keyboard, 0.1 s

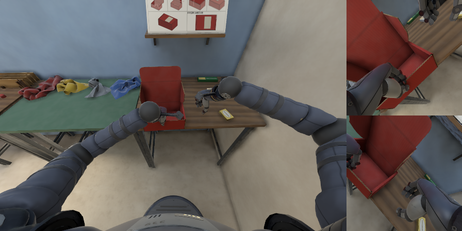R 145 426 423, 0 100 0, -31 0 95, 37, tips 15 21 124, 21 73 125, 4 73 125, -12 73 122, -28 76 109. L -54 486 373, 0 100 0, -11 0 -99, 0, tips 16 -42 124, 21 -57 125, 4 -54 125, -13 -51 122, -28 -52 110. Base. Head 1 49. Camera 1425, 0 75 66, 100 0 0

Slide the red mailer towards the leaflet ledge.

L> d5 w13
